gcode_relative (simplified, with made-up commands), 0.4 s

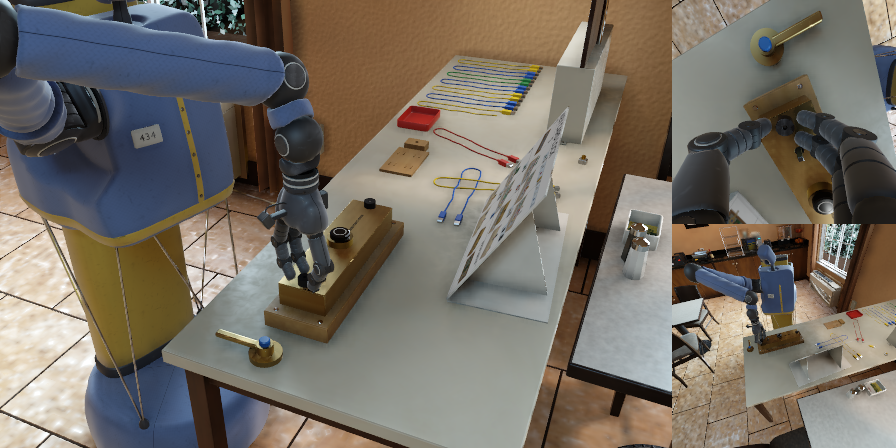R 679 -95 108, 0 0 -100, -98 21 0, 31, tips 0 -28 177, 15 26 178, -15 26 178. Base. Camera 1390 -781 816, -58 63 -52, 74 67 -1

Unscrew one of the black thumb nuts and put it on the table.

G91 G1 X-0.7 Y-1.3 Z0.0 A0.1 B0.0 C-41.1 S31.2
